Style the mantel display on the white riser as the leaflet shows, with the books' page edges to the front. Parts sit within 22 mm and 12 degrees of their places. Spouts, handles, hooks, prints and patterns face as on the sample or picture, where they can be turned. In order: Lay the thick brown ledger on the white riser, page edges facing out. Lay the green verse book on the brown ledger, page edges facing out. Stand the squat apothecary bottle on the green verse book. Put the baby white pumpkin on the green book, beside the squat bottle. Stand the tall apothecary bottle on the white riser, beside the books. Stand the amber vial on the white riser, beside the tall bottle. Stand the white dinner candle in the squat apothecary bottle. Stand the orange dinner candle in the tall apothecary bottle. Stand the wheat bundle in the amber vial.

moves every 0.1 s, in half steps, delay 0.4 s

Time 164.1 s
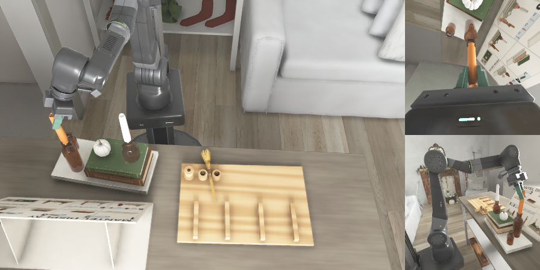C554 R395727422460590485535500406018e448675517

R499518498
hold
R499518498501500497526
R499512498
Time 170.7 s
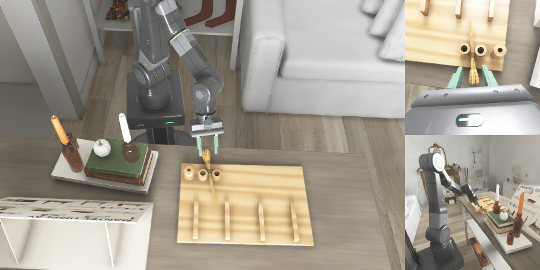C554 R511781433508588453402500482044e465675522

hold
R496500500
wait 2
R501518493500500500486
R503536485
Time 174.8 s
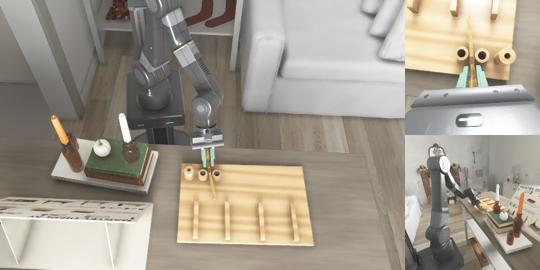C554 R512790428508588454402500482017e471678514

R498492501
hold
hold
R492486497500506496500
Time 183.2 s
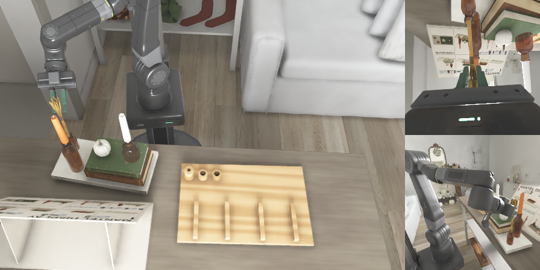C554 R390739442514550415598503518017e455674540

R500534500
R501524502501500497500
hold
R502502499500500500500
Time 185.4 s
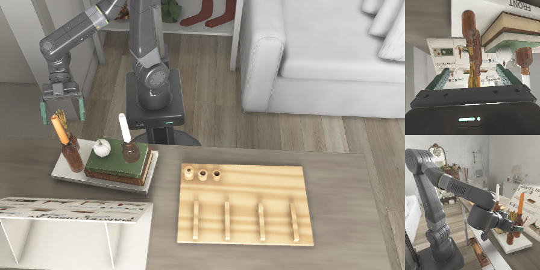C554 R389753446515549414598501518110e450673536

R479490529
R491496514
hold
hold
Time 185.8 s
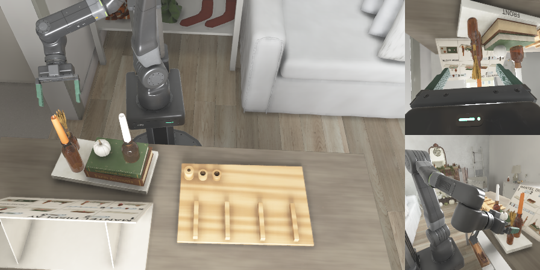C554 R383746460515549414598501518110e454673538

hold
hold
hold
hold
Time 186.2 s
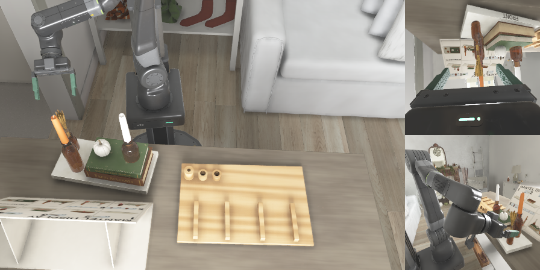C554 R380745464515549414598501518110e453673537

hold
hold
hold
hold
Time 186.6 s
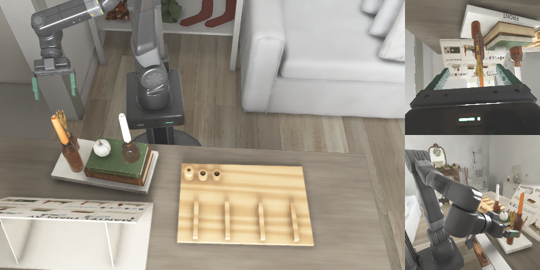C554 R380745464515550414598501518110e453673537

hold
hold
hold
hold
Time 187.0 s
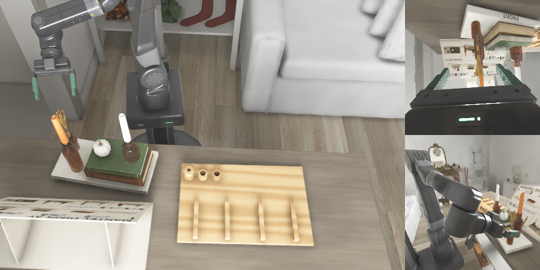C554 R380745464515550414598501518110e453673537

done
